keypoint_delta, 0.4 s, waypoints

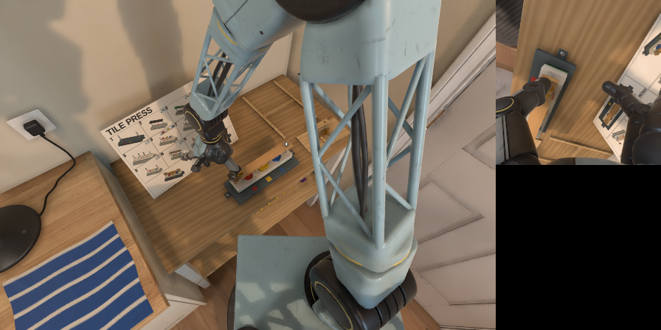R -100 716 421, 1 100 0, -85 1 52, 80, tips 0 -55 175, 30 125 157, 0 49 178, -30 124 157. Base. Head 1 59. Camera 1646, 0 85 52, 100 0 0

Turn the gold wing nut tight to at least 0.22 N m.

R520500537492502504500499498t500505500i500500500m500500500r500500500 B500500500 E500501
